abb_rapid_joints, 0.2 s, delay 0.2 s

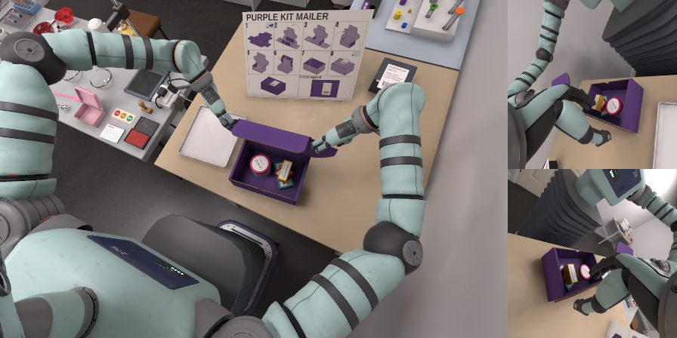R joints 64 47 -41 62 156 -129 -57, 514 -226 1021, 5 14 -99, -64 76 8, 51, tips 13 8 104, 17 71 105, 4 72 105. L joints 109 46 -123 81 -22 63 49, 484 88 1021, 7 -13 -99, 49 87 -8, 51, tips 13 -8 104, 18 -73 106, 3 -72 105. Torso joints 308. Base. Camera 223 -221 1623, 24 25 -94, 43 -89 -13
T_ROB_R: MoveAbsJ [64.1,46.6,-41.4,61.9,156.3,-129.0,-57.2], vmax, fine, tool0;
T_ROB_R: g_MoveTo 50.8;
T_ROB_R: Set_thumb [12.8,8.2,104.1];
T_ROB_R: Set_index [17.5,71.3,105.2];
T_ROB_R: Set_middle [3.8,71.9,104.8];
T_ROB_L: MoveAbsJ [108.6,45.8,-122.9,81.5,-22.1,62.5,49.3], vmax, fine, tool0;
T_ROB_L: g_MoveTo 51.3;
T_ROB_L: Set_thumb [12.5,-8.3,104.2];
T_ROB_L: Set_index [17.9,-72.6,105.5];
T_ROB_L: Set_middle [3.0,-71.9,105.4];
Set_torso [307.6];
Set_base [0.0,0.0,0.0];

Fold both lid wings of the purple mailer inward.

T_ROB_R: MoveAbsJ [60.0,45.9,-39.2,64.1,150.1,-123.0,-58.3], vmax, fine, tool0;
T_ROB_R: g_MoveTo 37.1;
T_ROB_R: Set_thumb [12.8,15.4,104.2];
T_ROB_R: Set_index [17.5,63.4,105.2];
T_ROB_R: Set_middle [3.8,63.9,104.9];
T_ROB_L: MoveAbsJ [105.8,45.7,-122.5,83.4,-19.7,55.0,52.2], vmax, fine, tool0;
T_ROB_L: g_MoveTo 38.2;
T_ROB_L: Set_thumb [12.6,-14.2,104.2];
T_ROB_L: Set_index [17.8,-65.2,105.5];
T_ROB_L: Set_middle [3.0,-63.9,105.5];
